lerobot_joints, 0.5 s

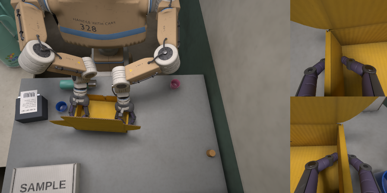R joints 98 -9 -132 105 -79 -41 -45, 461 -153 25, 71 -18 -68, -22 -98 3, 2, tips 0 -7 144, 0 12 145. L joints 93 0 -113 88 -70 -33 -102, 493 89 25, 56 6 -83, -13 -98 -16, 9, tips 0 13 143, 0 -13 144. Torso joints 442. Base. Camera 690 76 960, -34 12 -93, 8 99 10
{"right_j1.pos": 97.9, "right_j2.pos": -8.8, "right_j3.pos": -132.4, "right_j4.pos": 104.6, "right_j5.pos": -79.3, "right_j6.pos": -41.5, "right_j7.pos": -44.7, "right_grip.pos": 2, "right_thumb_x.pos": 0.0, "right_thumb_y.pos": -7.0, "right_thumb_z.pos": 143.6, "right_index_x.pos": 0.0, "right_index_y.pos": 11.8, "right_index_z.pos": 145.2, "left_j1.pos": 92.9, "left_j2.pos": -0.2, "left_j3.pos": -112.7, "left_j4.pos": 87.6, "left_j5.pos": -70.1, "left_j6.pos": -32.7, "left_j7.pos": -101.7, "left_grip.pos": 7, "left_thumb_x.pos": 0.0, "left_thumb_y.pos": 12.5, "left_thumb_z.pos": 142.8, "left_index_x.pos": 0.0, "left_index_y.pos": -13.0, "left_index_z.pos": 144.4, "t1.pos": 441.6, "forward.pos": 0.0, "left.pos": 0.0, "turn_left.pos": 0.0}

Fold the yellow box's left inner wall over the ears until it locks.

{"right_j1.pos": 98.0, "right_j2.pos": -8.7, "right_j3.pos": -132.4, "right_j4.pos": 105.0, "right_j5.pos": -79.2, "right_j6.pos": -41.9, "right_j7.pos": -44.4, "right_grip.pos": 0, "right_thumb_x.pos": 0.0, "right_thumb_y.pos": 17.2, "right_thumb_z.pos": 128.5, "right_index_x.pos": 0.0, "right_index_y.pos": -31.0, "right_index_z.pos": 112.4, "left_j1.pos": 93.7, "left_j2.pos": 11.1, "left_j3.pos": -110.9, "left_j4.pos": 96.1, "left_j5.pos": -57.7, "left_j6.pos": -31.9, "left_j7.pos": -105.3, "left_grip.pos": 0, "left_thumb_x.pos": 0.0, "left_thumb_y.pos": -11.5, "left_thumb_z.pos": 129.8, "left_index_x.pos": 0.0, "left_index_y.pos": 28.4, "left_index_z.pos": 116.4, "t1.pos": 439.8, "forward.pos": 0.1, "left.pos": -0.1, "turn_left.pos": 0.0}
